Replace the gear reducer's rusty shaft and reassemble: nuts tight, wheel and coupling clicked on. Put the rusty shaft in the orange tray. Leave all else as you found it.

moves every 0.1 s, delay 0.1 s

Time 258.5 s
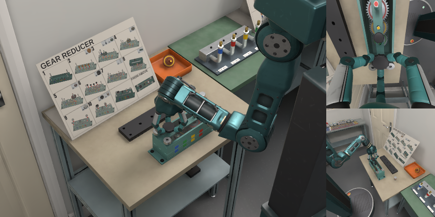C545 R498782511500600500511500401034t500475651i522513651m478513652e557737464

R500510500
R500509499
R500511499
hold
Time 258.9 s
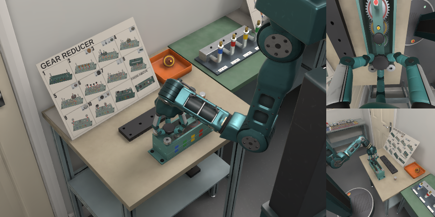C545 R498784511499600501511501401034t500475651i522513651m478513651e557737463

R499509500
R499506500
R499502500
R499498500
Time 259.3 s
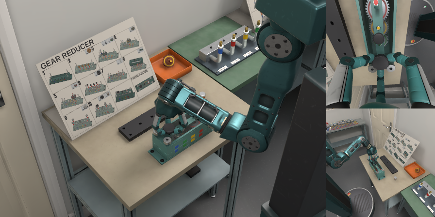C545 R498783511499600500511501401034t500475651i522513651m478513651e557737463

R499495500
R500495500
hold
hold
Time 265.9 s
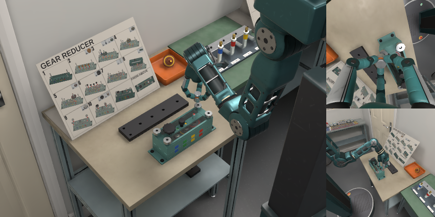C545 R522776542499600501473501404017t500484651i515509651m485509651e554736472

R493503474499501500500
R496504485499501500500
R498503493
hold
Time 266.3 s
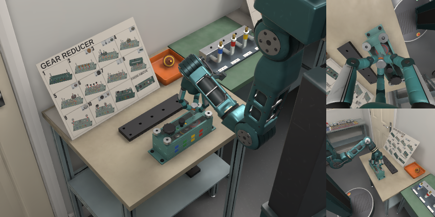C545 R519777529500600501470501405017t500484651i515509651m485509651e558737465

R500500500
hold
hold
R500500501
R500501501
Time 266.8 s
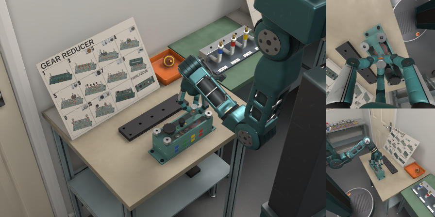C545 R519777529499600500470500405017t500484651i515509651m485509651e558737466

R500503501
R500506500
R500506500
R500504500
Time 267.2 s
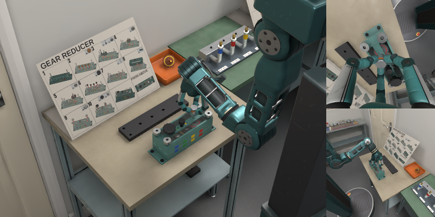C545 R519779530499600500470500405017t500484651i515509651m485509651e558737465

R500503500
hold
hold
R499504500
R499507500
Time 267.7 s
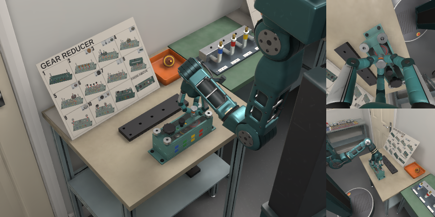C545 R519780530499600500470500405017t500484651i515509651m485509651e558737465

R500510499
R500512499
R499513499
R499513499
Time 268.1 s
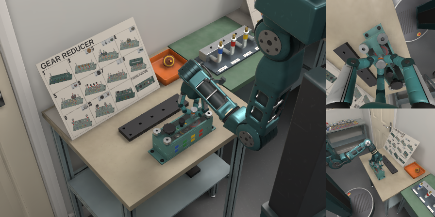C545 R519782530499600501470501405016t500484651i515508651m485508651e558737465

R499510500
R499509500
R499506499
R499502499
R499499500
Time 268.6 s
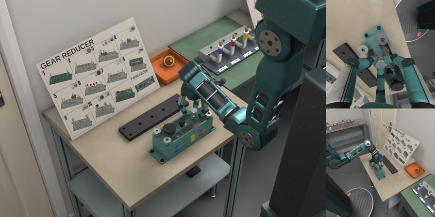C545 R519782530499600501470501405016t500484651i515508651m485508651e558737465

R499496500
R499495499
hold
hold
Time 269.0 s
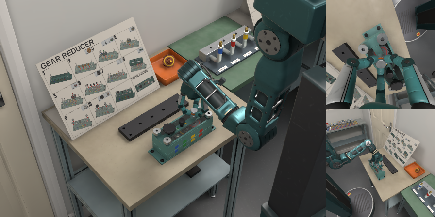C545 R519782529500600500470500405017t500484651i515509651m485508651e558737465

R499498500t500518490i477487485m523487485
R499500500t500506497i492495496m508495496
Rt500499500i501500500m499500500
Rt500499500
Rt500499500i501501500m499501500
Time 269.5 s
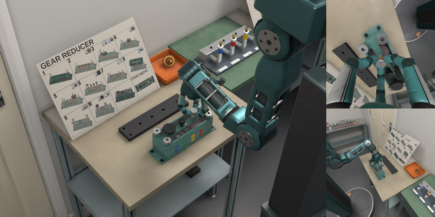C545 R519782530500600500470500405019t500483651i516509651m484509652e558737465

Rt500498500i501501500m499501500
Rt500494500i505503500m495503500
Rt500491500i507504500m493504500
Rt500493501
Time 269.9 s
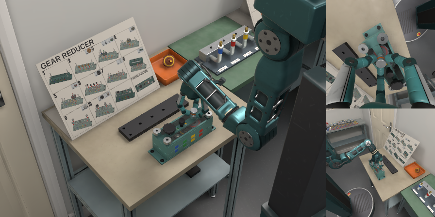C545 R519782530499600500470500405025t500479652i519511652m482510652e558737465

Rm496502501
Ri501501501
Rt500499500
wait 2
R502492498t500495500i505503500m495503500
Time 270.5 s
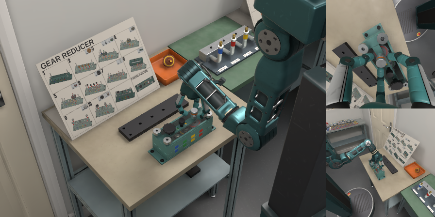C545 R519782529499600500470500405040t500472652i524514653m476514653e558737465

R503482496t500489500i509505500m490506500
R505469494t500486500i512507500m488507500
R508459491
R509455490
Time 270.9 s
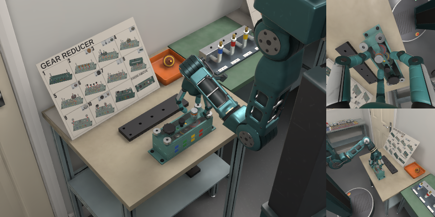C545 R521772527499600501470500405063t500460652i534520653m466520653e558737465

R508457490
R506467493
R503478496
R501489498
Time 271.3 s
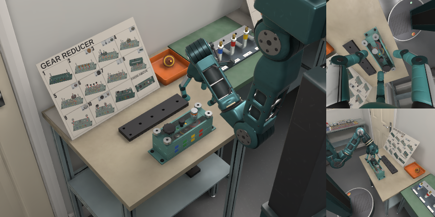C545 R524755524499600501470501405069t500457652i537521653m463521653e555736468

R501496499
hold
hold
hold
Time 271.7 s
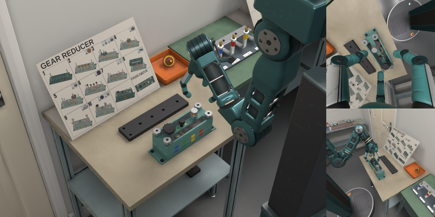C545 R524753523499600500470500405069t500457652i537521653m463521653e555736468

hold
hold
hold
hold
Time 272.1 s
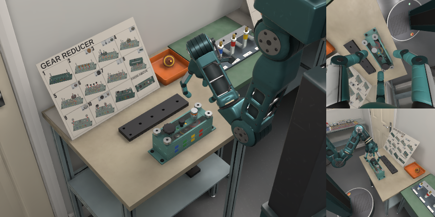C545 R524754523499600500470500405069t500457652i537521653m463521653e555736468

hold
hold
hold
hold
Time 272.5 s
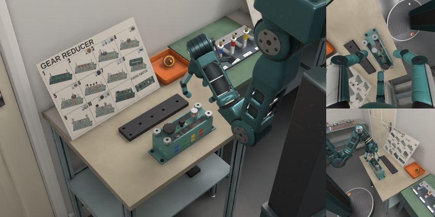C545 R524754523499600500470500405069t500457652i537521653m463521653e555736468

done
